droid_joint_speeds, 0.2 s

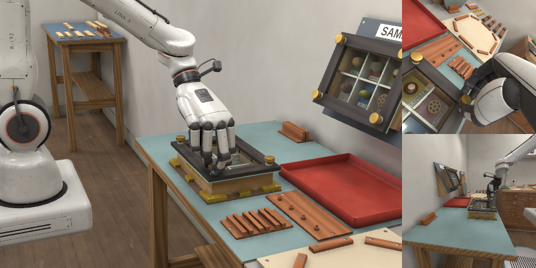R joints 2 -5 131 -64 64 88, 470 -143 94, 0 0 -100, 18 -98 0, 18, tips 21 47 176, 34 87 178, 9 86 178, -14 57 93, -30 55 84. Torso joints 469. Base. Camera 14 -1145 555, 37 87 -33, 92 -39 1

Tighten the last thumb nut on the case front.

[-0.07, 0.68, -0.76, 0.10, 1.40, 0.83, 0.99, 0.005, 0.053, -0.020, -0.007, -0.026, -0.007, -0.005, -0.029, -0.011, 0.000, 0.000, -0.005, 0.005, 0.001, -0.012, 0.000, 0.000, 0.000, 0.00]
